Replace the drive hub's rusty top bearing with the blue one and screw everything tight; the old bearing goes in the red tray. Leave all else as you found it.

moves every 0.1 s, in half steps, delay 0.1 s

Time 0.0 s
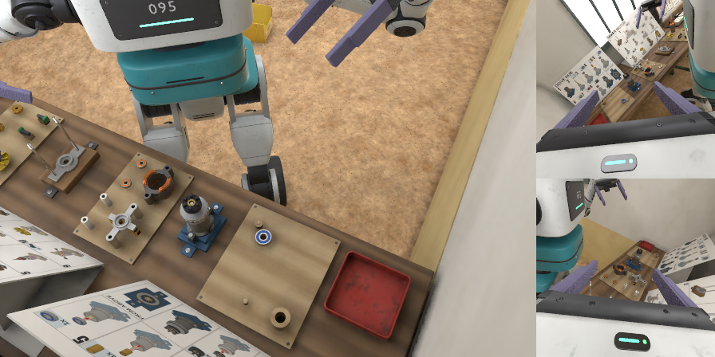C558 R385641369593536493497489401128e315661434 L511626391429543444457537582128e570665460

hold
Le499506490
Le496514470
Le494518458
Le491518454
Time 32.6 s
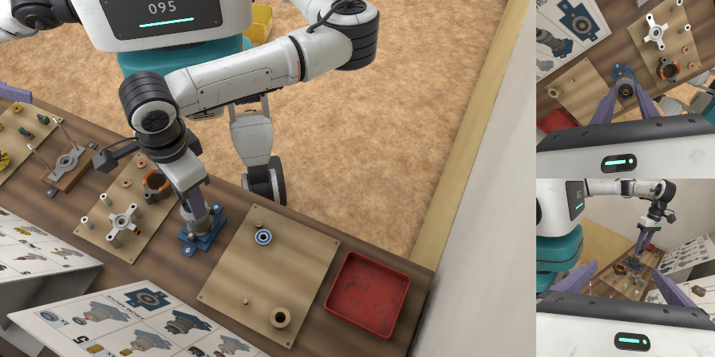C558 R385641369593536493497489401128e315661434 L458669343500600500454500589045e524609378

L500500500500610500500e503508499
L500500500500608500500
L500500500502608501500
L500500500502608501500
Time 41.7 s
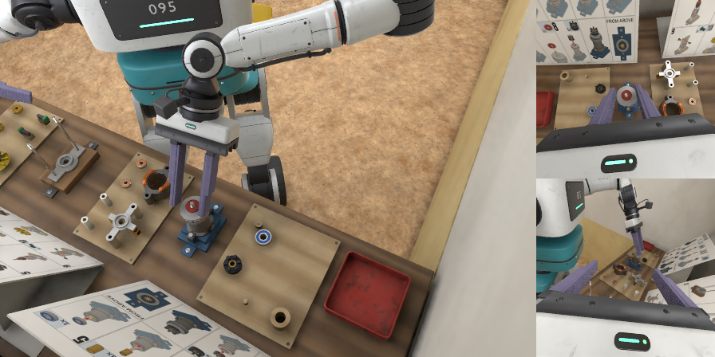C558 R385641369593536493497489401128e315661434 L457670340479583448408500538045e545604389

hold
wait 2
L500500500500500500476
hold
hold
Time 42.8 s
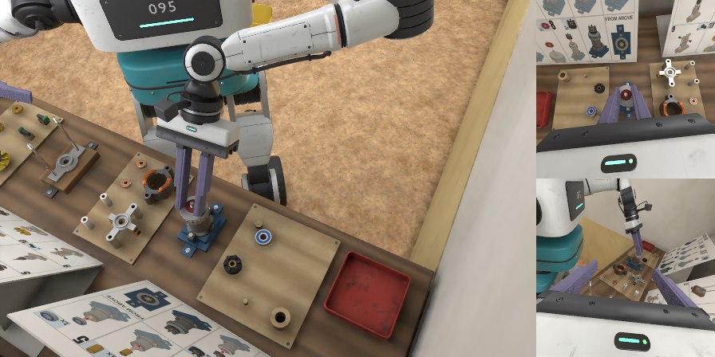C558 R385641369593536493497489401128e315661434 L457670341478583448408500539025e545604389

L501478498
L500474500
L500478500
hold
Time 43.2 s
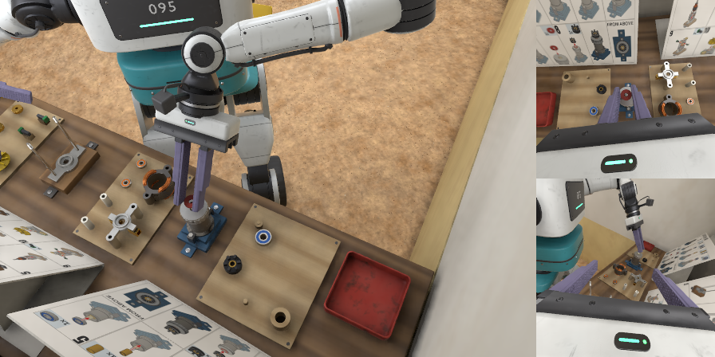C558 R385641369593536493497489401128e315661434 L458665340478583448408500539025e545602390

hold
hold
L522498501502490501500e510492510
L552498501503480499500e523492520
L574512502503472499500e532500525
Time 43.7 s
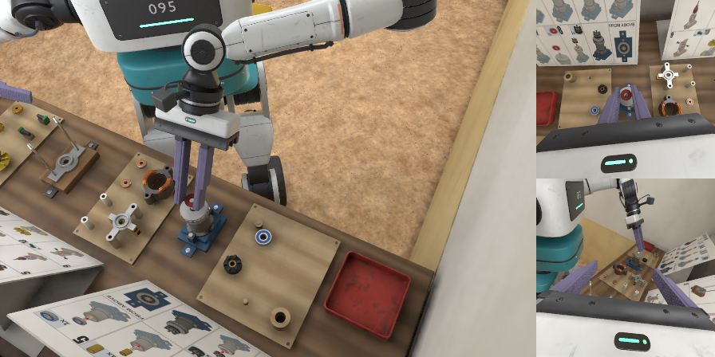C558 R385641369593536493497489401128e315661434 L461665340481583448406500534025e548601392

L584530501503468499500
L584544501501466498500
L574558502499466497500
L558570502498466499500
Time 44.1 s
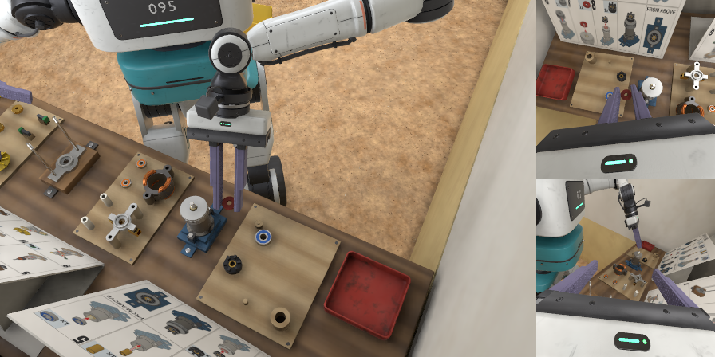C558 R385641369593536493497489401128e315661434 L479672341494584446401500510025e555606396

L541574500498468499500
L522564501498478499500e487524482
L509548500498488499500
L502532501
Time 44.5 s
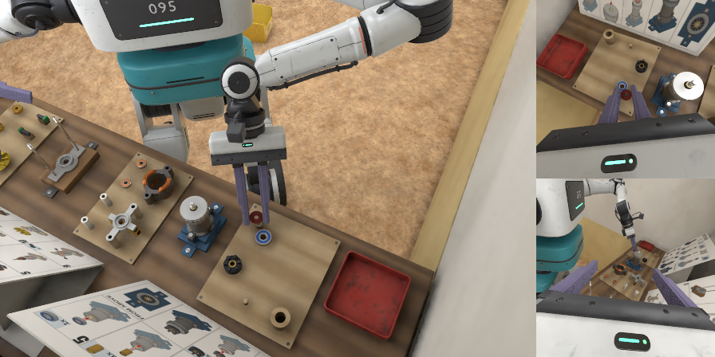C558 R385641369593536493497489401128e315661434 L487687341505583444400500490025e554612393

L500522500
L500512500
hold
hold
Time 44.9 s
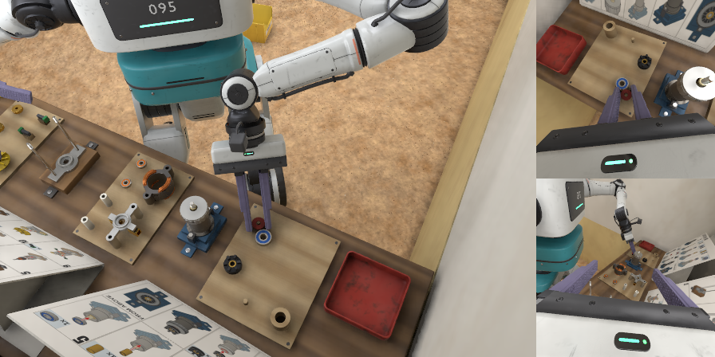C558 R385641369593536493497489401128e315661434 L487691341506583444401500489025e553614392

L499502502500500500538
hold
hold
L500502500
hold
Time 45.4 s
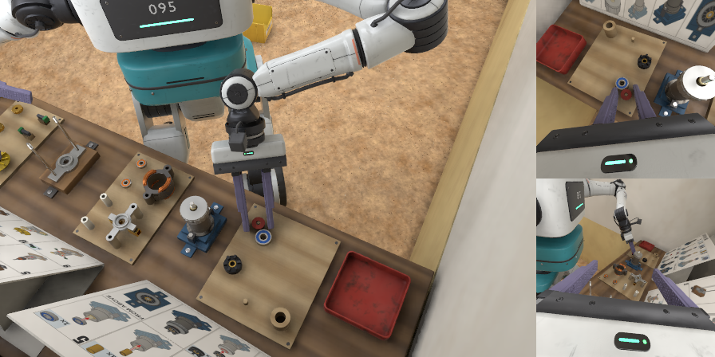C558 R385641369593536493497489401128e315661434 L487691341506583444401500489057e553614392

hold
L500488500501502498500
L500472500502508496500
L497464501506526485500
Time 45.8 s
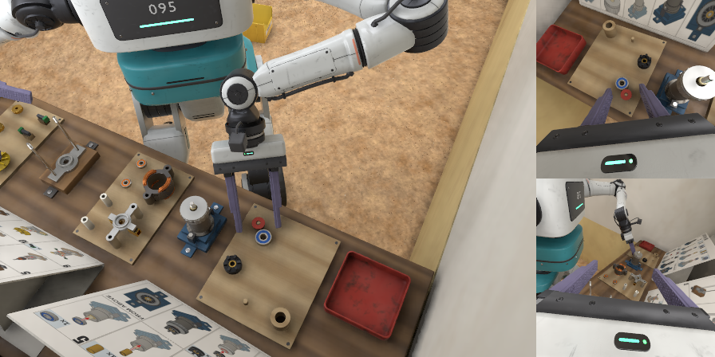C558 R385641369593536493497489401128e315661434 L487689341506583444400501491063e554612393

L497466501513554468500
L495468502517574457500
L490468501519582453500e485452503
L485468503519586453500e479454500
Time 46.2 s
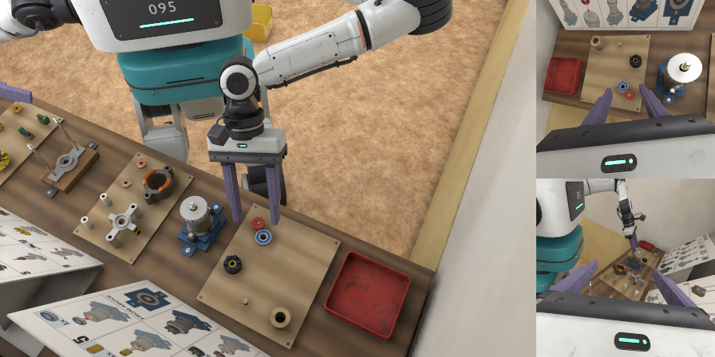C558 R385641369593536493497489401128e315661434 L486682341505587451409524535063e552603394

L483468502519588458500e479464500
L481470501519588460500e481476497
L478472502518590462500e479480493
L476474503518592464500e478484490
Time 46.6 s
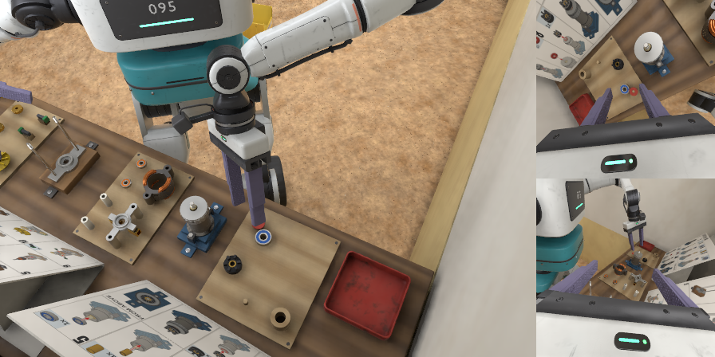C558 R385641369593536493497489401128e315661434 L482675342504592461462537584063e547597394

L474476502517592468500e474488488
L472478501518592471500
L470480500517594473500
L468482501516596475500
